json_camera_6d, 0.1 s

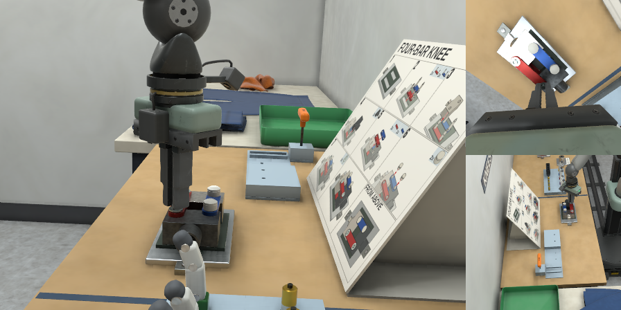R -71 53 639, -3 97 25, 72 20 -66, 8. Camera 282, 4 -97 -25
{"arm": {"position": [-0.071, 0.053, 0.639], "rotation": [0.689, -0.159, 0.707, 0.724, 0.196, -0.662], "gripper": 0.008}}

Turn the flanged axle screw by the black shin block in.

{"arm": {"position": [-0.071, 0.053, 0.639], "rotation": [0.772, -0.134, 0.621, 0.634, 0.214, -0.743], "gripper": 0.018}}
